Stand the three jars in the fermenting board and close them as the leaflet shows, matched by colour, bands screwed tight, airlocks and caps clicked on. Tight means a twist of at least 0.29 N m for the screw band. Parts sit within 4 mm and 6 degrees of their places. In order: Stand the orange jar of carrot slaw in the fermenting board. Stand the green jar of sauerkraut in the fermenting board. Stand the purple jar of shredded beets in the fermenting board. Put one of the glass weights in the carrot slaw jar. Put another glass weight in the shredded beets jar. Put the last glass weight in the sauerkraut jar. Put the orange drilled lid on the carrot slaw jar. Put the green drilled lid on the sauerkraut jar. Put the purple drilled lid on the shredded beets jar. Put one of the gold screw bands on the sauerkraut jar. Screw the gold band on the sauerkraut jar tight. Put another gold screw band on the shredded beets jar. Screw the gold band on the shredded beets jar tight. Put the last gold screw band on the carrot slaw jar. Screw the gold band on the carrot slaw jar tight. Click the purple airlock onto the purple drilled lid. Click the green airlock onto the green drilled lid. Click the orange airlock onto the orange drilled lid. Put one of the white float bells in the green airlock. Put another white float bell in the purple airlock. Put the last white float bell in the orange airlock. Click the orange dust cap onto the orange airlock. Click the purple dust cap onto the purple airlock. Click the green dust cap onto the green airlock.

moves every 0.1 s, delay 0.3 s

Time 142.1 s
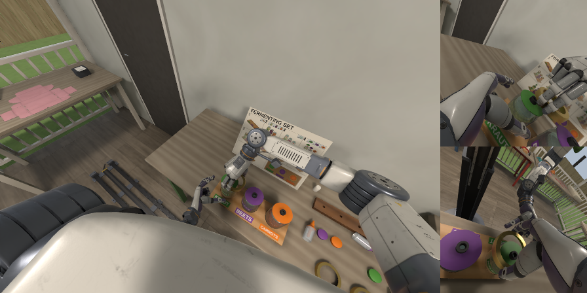C552 R515652321500600499423500436083t515499625i524596626m506596625r490543556l478542551e590591284 L496665312583531546548501412096t515511623i524395625m506396625r490460566l479461560e405619229 E520552

R501501500 L505525502
L515520509
L529512519
L537505525
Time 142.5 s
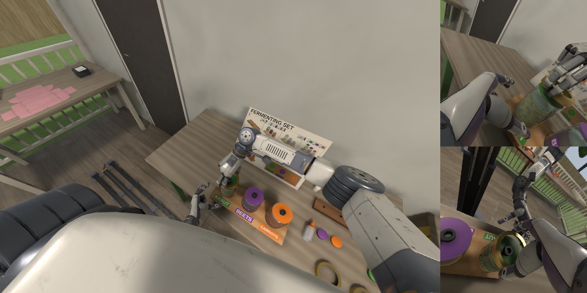C552 R513654323500600500425500434083t515499625i524596626m506596625r490543556l478542551e585592286 L494674311580534550553500415096t515511623i524395625m506396625r490460566l479461560e409621228 E520552

L537500524
L529499518
L516500510
L506500504
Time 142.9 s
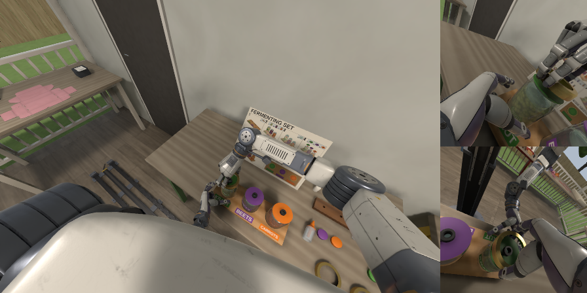C552 R513654323500600500425500434083t515499625i524596626m506596625r490543556l478542551e585592285 L508677320580534550553500415096t515511623i524395625m506396625r490460566l479461560e421628232 E520552

hold
hold
hold
R499504499503500497500
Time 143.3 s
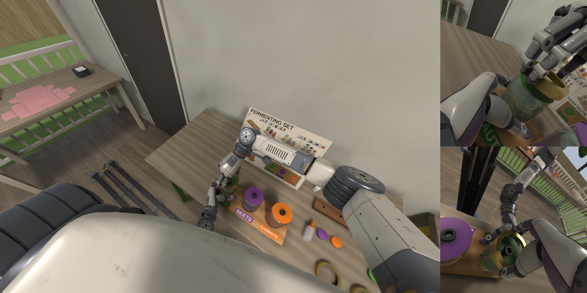C552 R513654323500600500425500434083t515499625i524596626m506596625r490543556l478542551e585592285 L511677322580534550553500415096t515511623i524395625m506396625r490460566l479461560e426630233 E520552

R498507497506500495500
R497508497505500496500
R499506499
R501504501
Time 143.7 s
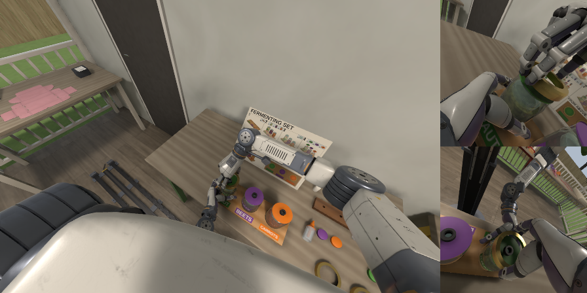C552 R513655322504600504425505434083t515499625i524596626m506596625r490543556l478542551e585592285 L511677321580534550553500415096t515511623i524395625m506396625r490460566l479461560e426630233 E520552

R502502502
R503503502499500502500
R502504502497500503500
R501505501496500504500
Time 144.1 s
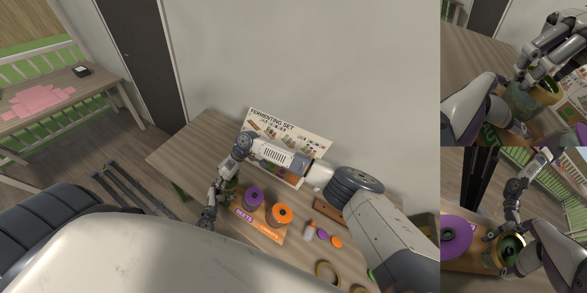C552 R513657322505600506425508435083t515499625i524596626m506596625r490543556l478542551e585592285 L511677322580534550553500415096t515511623i524395625m506396625r490460566l479461560e426630233 E520552

R500504501496500504500
R500503500498500503500
hold
hold
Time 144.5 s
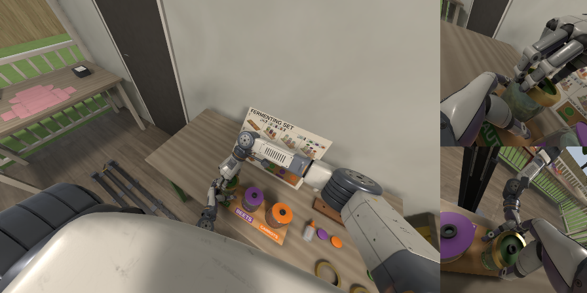C552 R514659323500600501424501435083t515499625i524596626m506596625r490543556l478542551e584594284 L511677322580534550553500415096t515511623i524395625m506396625r490460566l479461560e426630233 E520552

R500501500499521500500t500517501i499490501m500490500r500500501l500500501 Lt500496501i499506501m500506500
R500502500499542500500t501531499i499483501m500483499e534508478 Lt500489501i499512501m500512500
R501502500499555501500t502540497i498479501m500479498 Lt500493501i500511500
R502501500500556501500 Lt500495500i500503499m500505500
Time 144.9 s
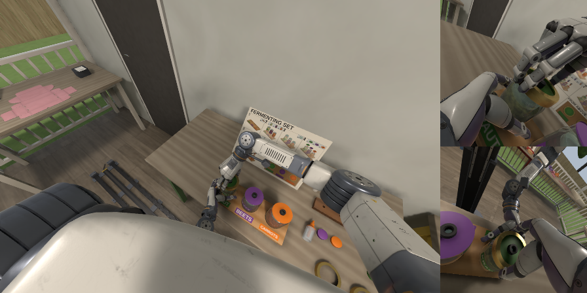C552 R514659323499600500415500448082t515499625i524596626m506596625r490543556l478542551e586595283 L511677321580534550553500415095t515509624i524399626m506399625r490460566l479461560e426630233 E520552

R501501500500554501500t502538497r500500499e529513468 Lt500501500i500499500m500500499
R500501500500551501500t502536497i498480501m500480498l501500499 Lt500485501i500506501m500507499r500500499l500500499
R500501500500550501500 Lt501469500i499515501m500515499r500500497l500500497
R500501500500549501500e499529470 Lt502457496i499521500m499521498
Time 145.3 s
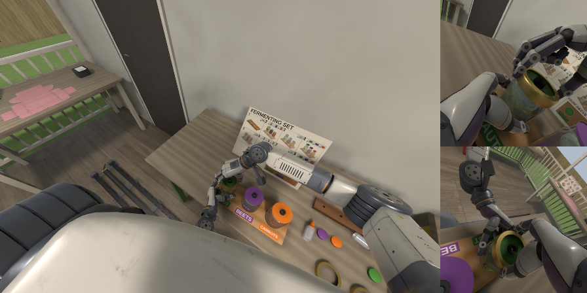C552 R513659323500600500400500510081t515500625i524595626m506596625r490543557l478542551e600599272 L511677322580534550553500415083t515503624i524405625m506405625r490460566l479461560e426630233 E520552

R500501500500550501500t502534498i498482501m500481499 Lt502460496r500500497
R500501500500553500500t502532499i498483501m500482499 Lt502461496i499520500m499521498r500500497l501499498
R500501500500556500500t502531499m500483499 Lt502463497i499519500m500520498l501499498
R500501500500557500500t502530499i498484501 Lt502465497i499518500m500519498r500500497l501499498
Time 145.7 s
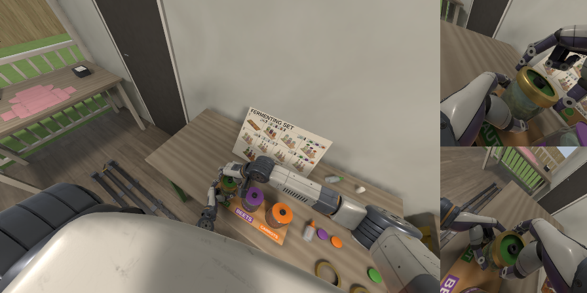C552 R513659322499600500435499576081t515500625i524595626m506596625r490543556l478542551e600609260 L511677322580534550553500415078t515499625i524407626m506406625r490460563l479461557e426630233 E520552

R500501500500557500500t501530499e447532485 Lt502466497m500518498r500500497l500500498
R500501501500556500500m500484499 Lt502467498l500500498
R500501501500556499500 Lt501468498i499517501m500517499r500499497l500500498
R500501500499556499500e439510504 Lt501469499i499516501l500499498
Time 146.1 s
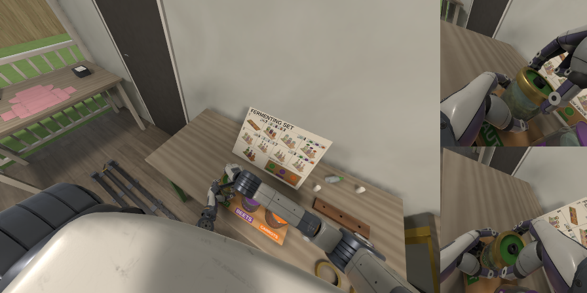C552 R513659323498600500506500600081t515499625i524595626m506596625r490543556l478542551e584624251 L511677322580534550553500415078t515499625i524407626m506407625r490460559l479460554e426630233 E520552

R499501500499547499500t501529499i498485501m500485499e456500514 Lt501470499m500516499
R500500500499527499500 Lt501469498r499499499l500499498
Rt501528499i498486501 Lt502467498m499517498r499499499
Rt502527500m500486499
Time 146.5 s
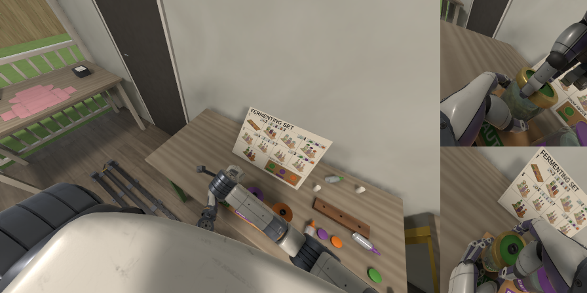C552 R513659323498600501564500577081t515499625i524595626m506595625r490543556l478542551e562629252 L511677322580534550553500415078t515500625i524407626m507407625r490459557l479459552e426630233 E520552

hold
Rt501521501i499489501m500489500 Lr500498500
Rt500508501i500496501m500496500e502498503
R500499500t499499500i500501500m500501500e505496505
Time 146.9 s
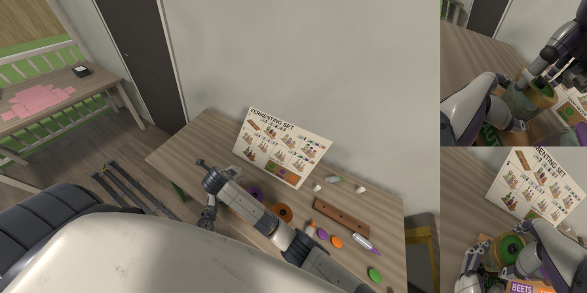C552 R513659323499600501570500572081t516499625i524595626m506595625r490543556l478542551e560628254 L511677322580534550553500415078t515500625i524407626m506407625r490458556l478458551e426630233 E520552

Rt499497500i500503500m500503500e506496507
R500500499t499496500i500505500m500505500
Rt500492499i499506500m500509500r500499502l500499501e504498504
R501499500t500494499i500505499m500507500r500498506l501498505
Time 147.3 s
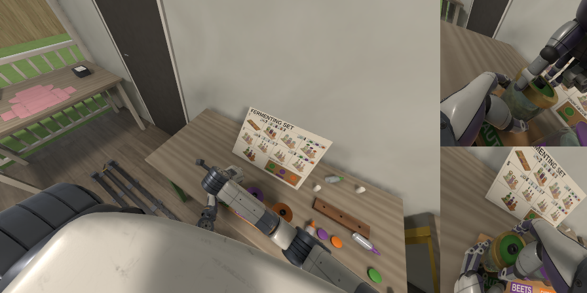C552 R513660323499600501570500572086t515496624i524597626m506597625r490543556l478542551e562627255 L511677321580534550553500415078t515500625i524407626m506407625r490457556l478458551e426630233 E520552

R501500500500495500500r500499505l500498504
R500501500500488500500r500499503l501499506
R500501500500472500500r500498503
R500500500501456500500i500503499r500498504l501500504e550489500
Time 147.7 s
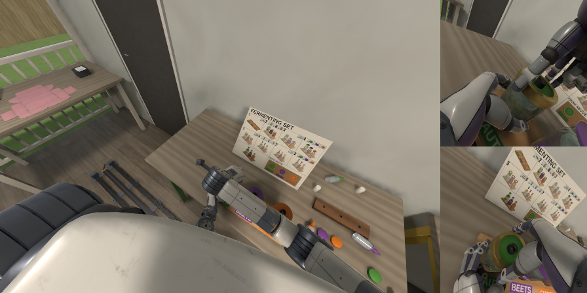C552 R513659322499600500567500575096t515489623i524602626m506605625r490541561l478540555e564627256 L511677321580534550553500415078t515500625i524407626m506407625r490457556l478458551e426630233 E520552

R502500500501446500500l500500502
R502500499500443500500r500500502e558480499
R501500500500442501500r500501501
R499500500500443501500r500501501
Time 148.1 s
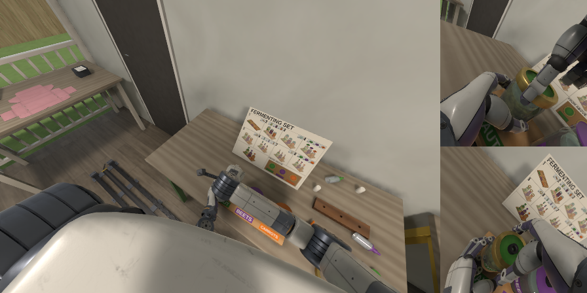C552 R514660323500600501514499599096t515489623i524604625m506605625r490539565l479539559e579623256 L511677322580534550553500415078t515500625i524407626m506407625r490457556l478458551e426630233 E520552

R500499500501443501500e544458520
R500500500501443501500
R501499501500448501500
R501499502500453501500
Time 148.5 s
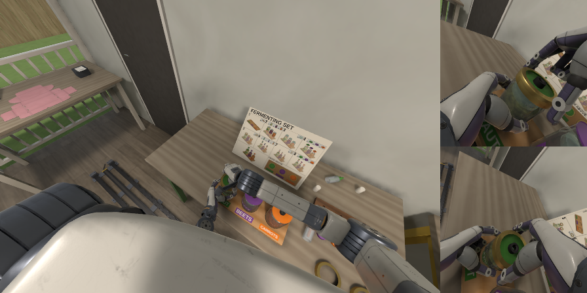C552 R513660322500600501440500580096t515489623i524604625m506605625r490540566l478539559e598611260 L511677322580534550553500415078t515500625i524407626m506407625r490457556l478458551e426630233 E520552

R501499502500456501500
R500499501500456501500e491481523
R500499501500456501500
R499500500500453500500
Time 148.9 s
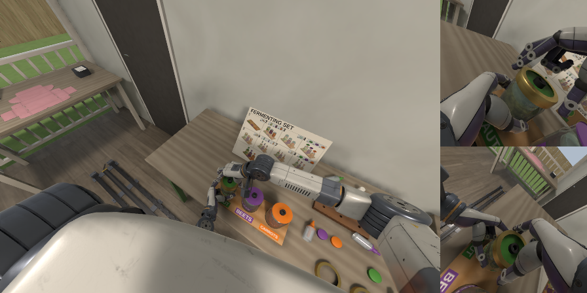C552 R514660322500600501406500535096t515489623i524604625m506605625r490540566l478539559e604595271 L511677321580534550553500415078t515500625i524407626m506407625r490457556l478458551e426630233 E520552

R500499501500449500500
R499499501500444500500
R499499501500444500500
R499500500501443500500e449488528
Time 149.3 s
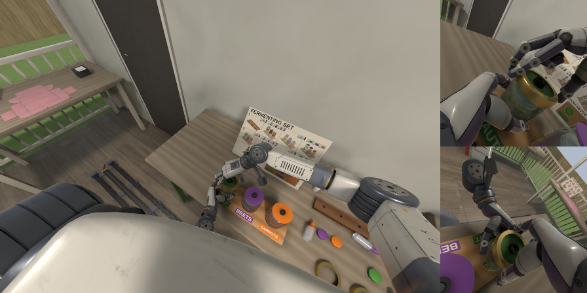C552 R514660323499600501407499463096t515489623i524604625m506605625r490540566l478539559e595593280 L511677322580534550553500415078t515500625i524407626m506407625r490457556l478458551e426630233 E520552

R499500500501443499500
R500500501501443499500
R500500500500444498500
R500500500500459498500
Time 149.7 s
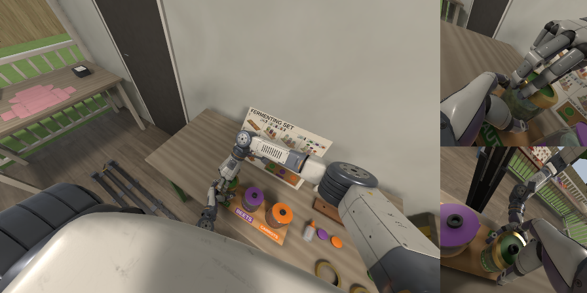C552 R514660323498600501451500413096t515489623i524604625m506605625r490540566l478539559e577589290 L511677321580534550553500415078t515500625i524407626m506407625r490457556l478458551e426630233 E520552

R500500500500479498500
hold
hold
hold
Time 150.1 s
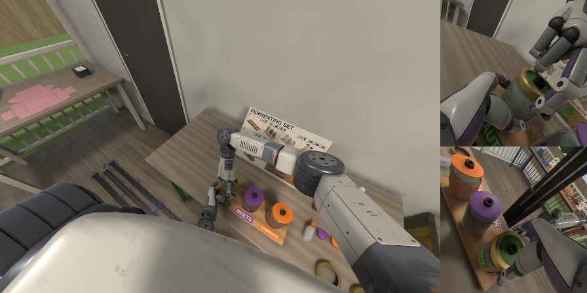C552 R514660323499600500505500400096t515489623i524604625m506605625r490540566l478539559e563586294 L511677322580534550553500415078t515500625i524407626m506407625r490457556l478458551e426630233 E520552

Rt500507501i500492500m500492500
Rt500511501i500489500m500488500
Rt500507501i500496500
Rt500504500i500499500
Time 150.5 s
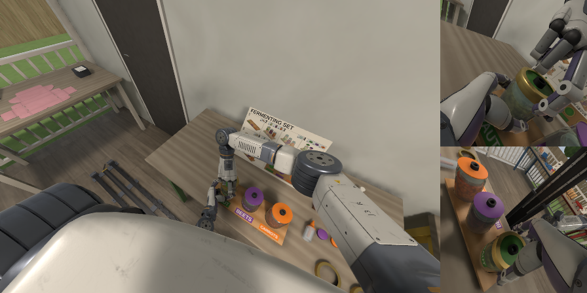C552 R514660323499600500505500400092t515493624i524599626m506601625r490540566l478539559e562586294 L511677322580534550553500415078t515500625i524407626m506407625r490457556l478458551e426630233 E520552

Rt500510502i499494501
Rt501526501i499486501m500489499r500500497l500500498
Rt502540499i499480501m500481499l501500497
Rr500500497
Rt502537498m500481499r500500497l501501498
Rt502536498r500500497l501500498
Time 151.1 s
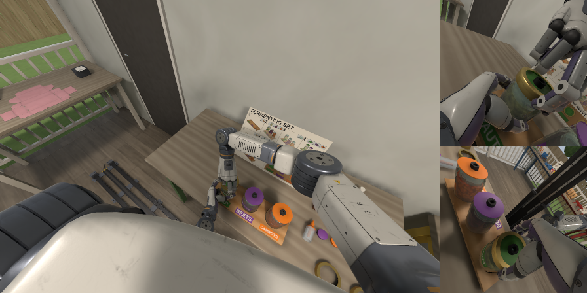C552 R514660323499600500505500400081t515499625i524595626m506595625r490540564l478539558e562586294 L511677321580534550553500415078t515500625i524407626m506407625r490457556l478458551e426630233 E520552

Rm500482498l500500498
Rt501535498r500500497l500500498
R500500500500506500500l500500498
R500500500500526501500i498482500r500501497l500501498 Lt501467498i498516500m501516498
R500501500500546501500t502534498l500501498
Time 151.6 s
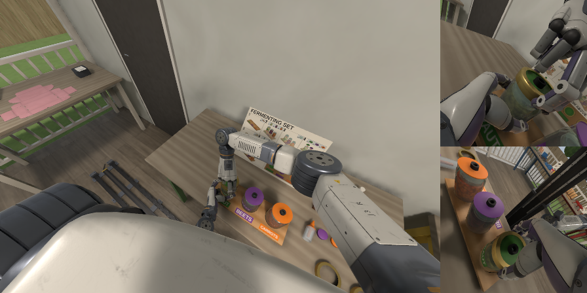C552 R514660323499600500505500400081t515499625i524594626m506595625r490540560l479540555e562586294 L511677321580534550553500415078t515500625i524407626m506407625r490457556l478458551e426630233 E520552

R501501500500556501500m500483499e550514483
R501500500500558500500t502532499i498483501r500501499l500501499
R501501500500558500500t501530499i498484501m500484499l500501499 Lt501469498i499515500
R501501500499559501500t501529500m500485499r500502499e552511471
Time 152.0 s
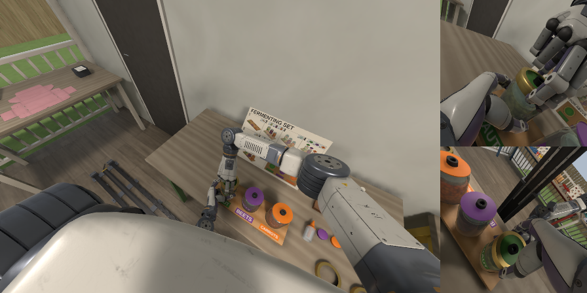C552 R513660323499600500456500410081t515499625i524594625m506595625r490541557l478541552e574590290 L511677322580534550553500415078t515500625i523407626m507407625r490457556l478458551e426630233 E520552

R501501500500559501500t501528500i499484501
R501501500500556501500 Lt501470499i498514501m500515499
R501501500500552501500 Lt501472499
R501500500500547501500e523510475 Lt501473499i499513500m500514499
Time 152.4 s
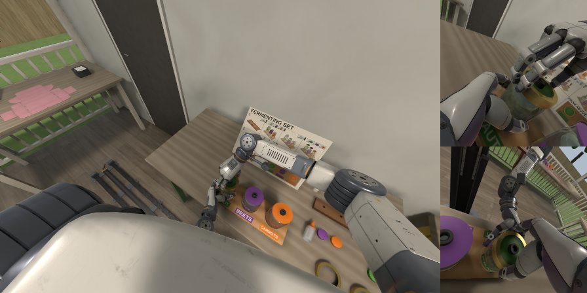C552 R514660323499600500409499459081t515499625i524595625m506596625r490542556l478542551e594594280 L511677322580534550553500415078t515500625i524407625m507407625r490457556l478458551e426630233 E520552

R501501499500545500500
R500501499500544500500 Lt501472499i499514500m500515499
R500501499500545500500 Lt501473500i498513501m500514499
R500501500500549500500 Lt501474500i498512501m500513499
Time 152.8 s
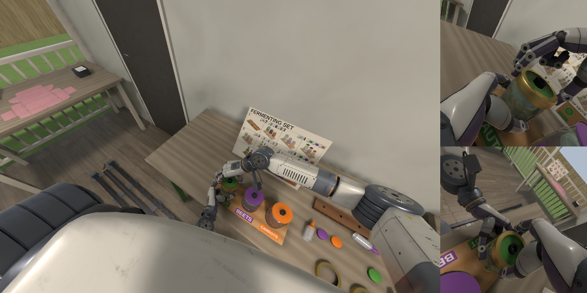C552 R514660322499600500406499535081t515499625i525595626m507596625r490543556l478542551e603598270 L511677321580534550553500415078t515500625i524407625m507407625r490457556l478458551e426630233 E520552

R501501500500554500500t503529500i498484501r499501500 Lt501475500
R501501500500558499500
R501501500500559499500 Lt501472499i499513500m500514499
R500501500500559499500
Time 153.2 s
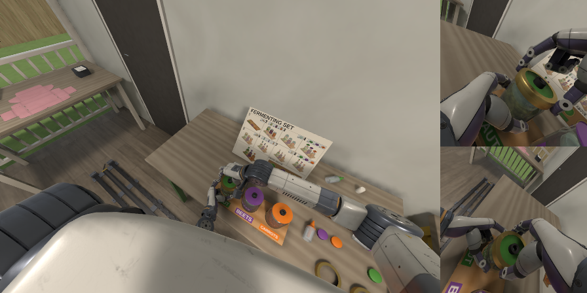C552 R513660322498600499439499579081t514499625i525595626m507596625r490543556l478542551e599611259 L511677321580534550553500415078t515500625i523407626m507407625r490457556l478458551e426630233 E520552

R500501500500558499500e439526492
R500501500499559498500t501530499m499484499
R500501499499555498500e441509505 Lt501474500i499512501
R500500499499536498500
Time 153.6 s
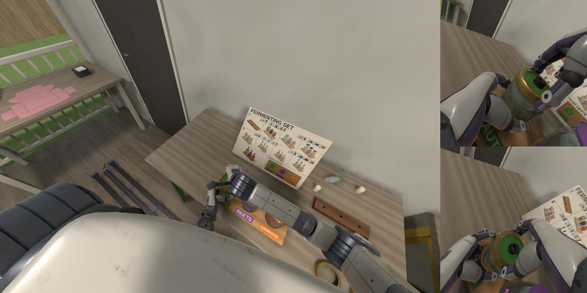C552 R513660323497600500513500599081t516499625i524595626m507595625r490543556l478542551e578625253 L511677322580534550553500415078t515500625i523407625m507407625r490457556l478458551e426630233 E520552

R500500499500516499500 Lt501475500m499513499
Rt500529499m500485499
Lt501473500
Rt499527500i499485501m500486500
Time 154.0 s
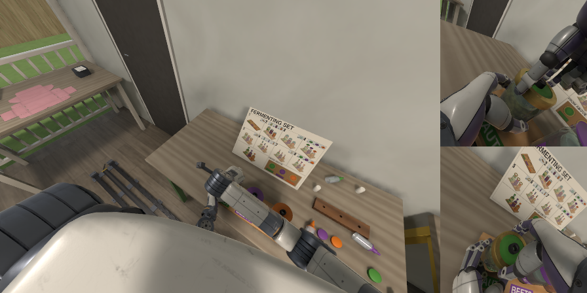C552 R514661322499600501568500573081t516499625i524595626m506595625r490543556l478542551e563628254 L512677321580534550553500415078t515500625i524407626m507407625r490457556l478458551e426630233 E520552

Rt499514501i499493501m500493500
R500499500t501500500i499500500m499500500 Lt502472499i499513501m500514499
Rt500498500i500502500m500502500
Rt500496500i500504500m500504500 Lt501471499i499514501m500515499
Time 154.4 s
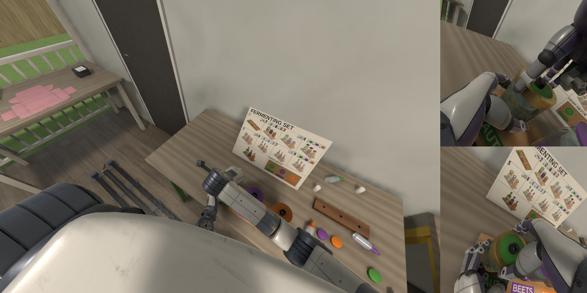C552 R513661322499600501569500572082t516498625i524595626m506596625r490543556l478542551e562628254 L511677321580534550553500415078t515500625i523407626m506407625r490457556l478458551e426630233 E520552

Rt499493499i500506500m500509500r500499502l500499501 Lt501470499
Rt499492499m500508500r500498505l501497503
R500500500499497500500t499495499i500504499r500499504l500499504 Lt502469499i499515501m500516499
R500500500500491500500t499499500m501501500r500497504l500499503 Lt502468498i499515500
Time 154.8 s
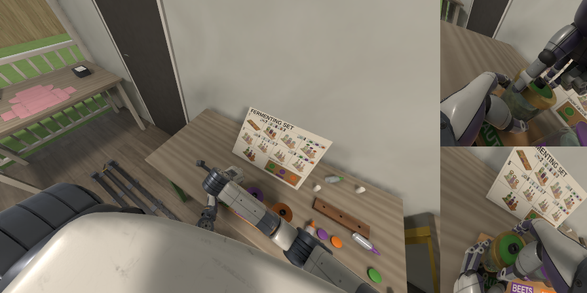C552 R513661323499600501569500573092t516494624i524600626m506600625r490543556l478542551e562628254 L511677322580534550553500415078t515500625i524407626m507407625r490457556l478458551e426630233 E520552

R501501500500479500500r500498504l500501504e525497501
R501501500500463500500l501499504
R501500500501452500500l501499504e555486502
R501500499501447500500r500500502 Lt501469499
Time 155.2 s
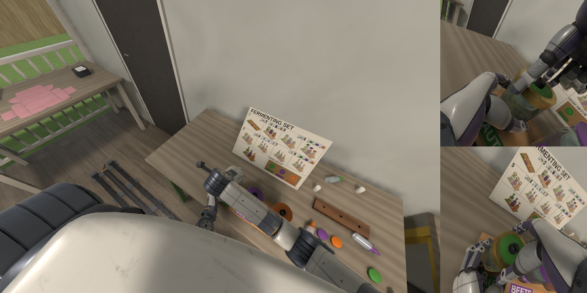C552 R513661323499600500559500581096t515489624i524604625m506605625r490540562l478540555e566627254 L511677321580534550553500415078t515500625i524407626m507407625r490457556l478458551e426630233 E520552

R501500499501446500500 Lt501471499i499514501m500515499
R500500500500446500500e551470511
R500499500500446500500r500501501
R501499500500446501500
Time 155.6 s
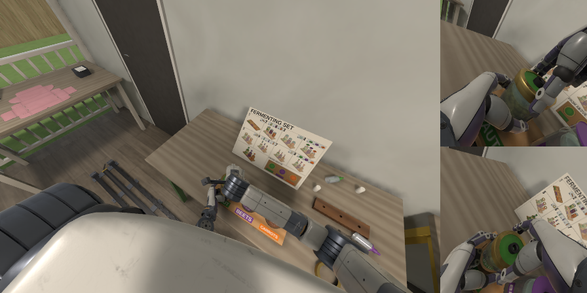C552 R513661322500600501486499599096t515489624i524604625m507605625r490539565l479539559e587621255 L511677322580534550553500415078t515500625i524407626m507407625r490457556l478458551e426630233 E520552

R501500500500448501500
R501500501500452501500
R500499502500454501500 Lt502470499
R500499502500457501500
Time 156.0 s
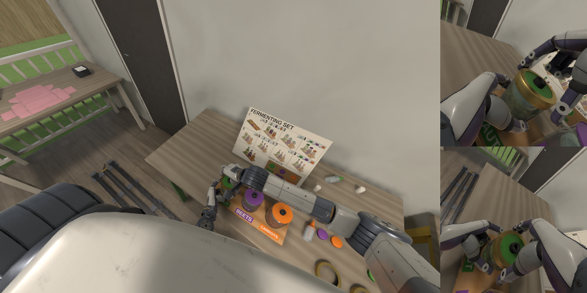C552 R513661322500600501424500565096t515489624i524604625m507605625r490540566l479539559e602606263 L511677322580534550553500415078t515500625i524407626m507407625r490457556l478458551e426630233 E520552

R500499502500457501500
R499499500500467501500
R499499500500482501500
hold
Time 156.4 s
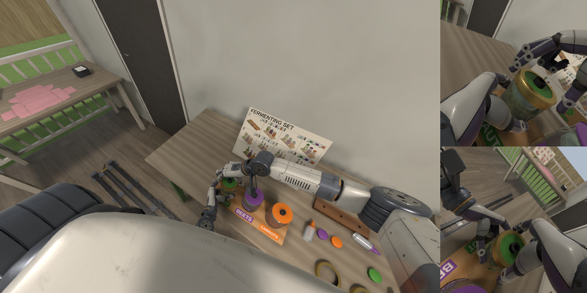C552 R514661323500600501401499512096t515489624i524604625m507605625r490540566l479539559e603593274 L511677321580534550553500415078t515500625i524407626m507407625r490457556l478458551e426630233 E520552

hold
hold
Rt500506501i499492501m500493500
Rt500511501m500488500
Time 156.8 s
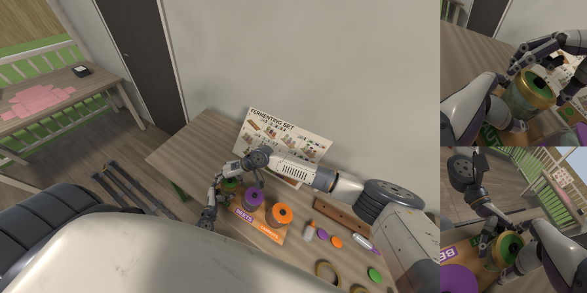C552 R514661323499600501400499503096t515489624i524604625m507605625r490540566l479539559e601593276 L511677322580534550553500415078t515500625i524407626m507407625r490457556l478458551e426630233 E520552

Rt500506500
Rt500504500i500501500m500495500
Rt500508502i500496501m500497500
Rt500525502i500488502m500489500r500500497l500501498
Rt501539499i499480501m499482499l501500497
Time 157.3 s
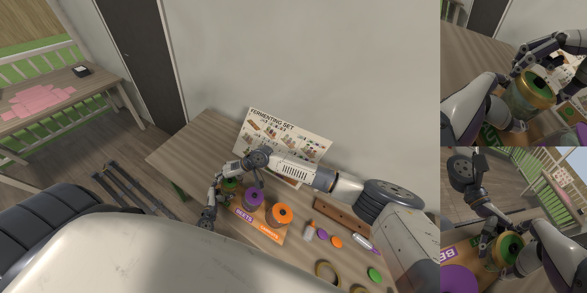C552 R513661323499600501400499503086t515496624i523597625m507596625r490540566l479539559e601593276 L511677321580534550553500415078t515500625i524407626m507407625r490457556l478458551e426630233 E520552

Rt502541497i499480501m499480498r500500497l501500497
Rt502541497i498479501m500479498r500500497l501501498
Rt502541496r500500497l501501498
Rl500500498
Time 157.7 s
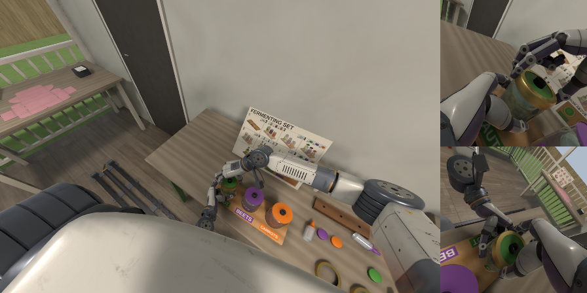C552 R514660323499600501400499503081t515500625i524595626m506596625r490540562l479539556e601593276 L511677322580534550553500415078t515500625i524407626m507407625r490457556l478458551e426630233 E520552

Rr500500497l500500498
R500500500500504500500
R500501500500518500500r500501497l500501498e507504491
R501501500499533500500
R501501499499541500500
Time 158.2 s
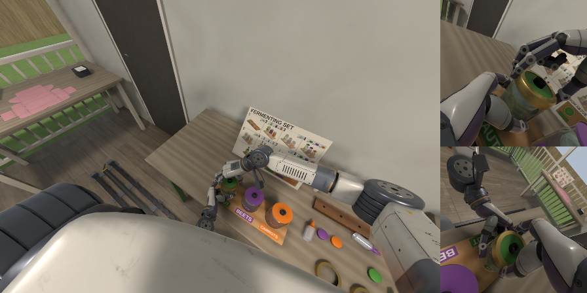C552 R514660323499600501400499505081t516500625i524595626m506596625r490540559l479540554e601593276 L511677322580534550553500415078t515500625i524407626m507407625r490457556l478458551e426630233 E520552

R500501499500542500500t501539497i498480501r500501499l500501498e504524477
R500501500500544500500 Lt502469498i499515500m499516498
R500501500500547501500
R500501500500549500500r499501499
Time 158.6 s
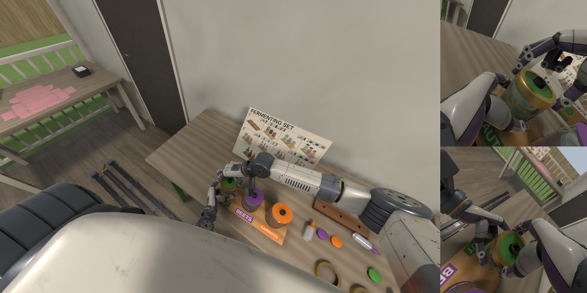C552 R514661322499600500418499557081t515500625i524595626m506596625r490541557l478541552e604598269 L511677321580534550553500415078t515500625i524407626m507407625r490457556l478458551e426630233 E520552

R500501500500550500500
R500500501499551500500e461535484 Lt502471500i499513501m500515499
R501500501499551500500t505540497r500501499 Lt502474500m500514499
R502500501500541499500t514539497i496480500m497477498 Lt503476500i498512501m500513499
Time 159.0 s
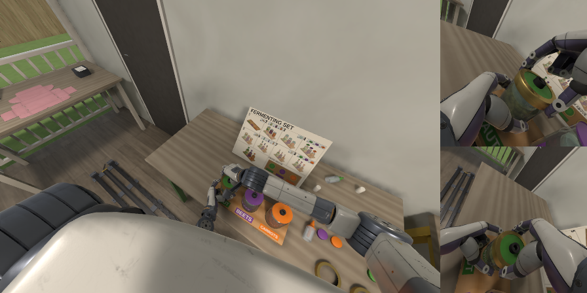C552 R513661322499600501462499592081t513500625i525595626m507596625r490542556l478542551e596614258 L511677322580534550553500415078t515500625i524407625m506407625r490457556l478458551e426630233 E520552

R502501499500523499500t520539498m496476498 Lt503475500
Rt522539497i494480500m495475497 Lt504475500i498512500m499513499
Rt523539497 Lt504477500m499511499
Lt504478500i499511500m499510499
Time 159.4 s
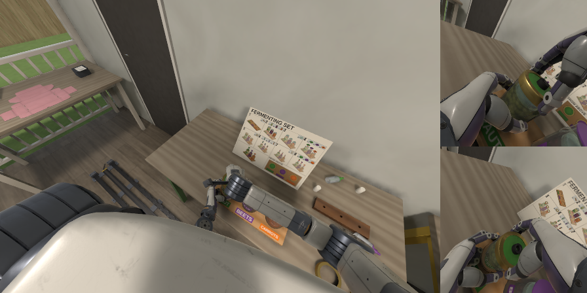C552 R514661323499600502512498599079t504502624i527594626m510598625r490543556l478542551e584623255 L511677321581534548552500414076t514499625i524407626m507408625r490457556l478458551e426630234 E520552

Rt515530500i496486501m497482499 Lt503484501i499508501m499507500
R502501500499501500500t505510501i498495500m499494500 L504501501t501495501i500503501m500503500
R502500500499498500500t499499500i500501500m500501500 L503501501t500501500i500499500m500499500
Rt499497500i500503500m500503500 Lt500503500i500497500m500497500
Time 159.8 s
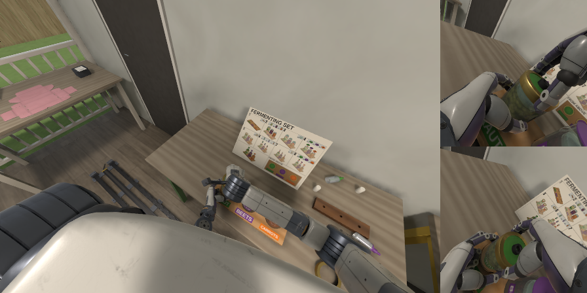C552 R514661323499600502511498599080t509501625i526594626m509597625r490543556l478542551e584623255 L511677321581534548551500414076t514499625i524407626m507408625r490457556l478458551e425630234 E520552

Rt499496500i500504501m500505500 Lt500504500i500495500m500495500
Rt502492499i499507500m499507500r500498504l500499504 Lt501511499i499491500m500487500r500502503l500502504
Rt505492499i498506499m498504500r500499504l500499503 Lt501509499m500487500r500501503l500501503
Rt505495499r500498507l501498506 Lt501505499i500495499m499493500r500502506l501502506
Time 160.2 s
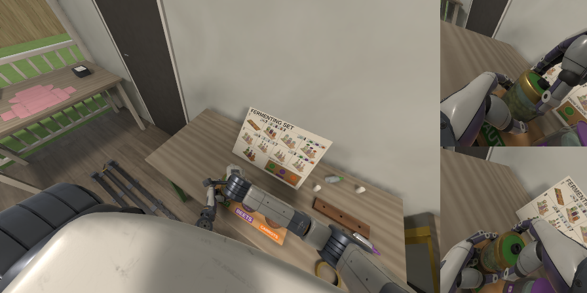C552 R513661323499600501510499600090t508496625i526600626m509602625r490543556l478542551e584622255 L511677321580534549553500415086t514504624i524402626m507403625r490457556l478458551e425630233 E520552

Rm498500500l500499502 Lm499500500r500501503l501501503
R500499500t502499500r500500504l501498503 L499500499l500500502
R500492500r500500502l501499503 L491500494r500500502l500500502
R500483500r500500502 L480500487l501501502
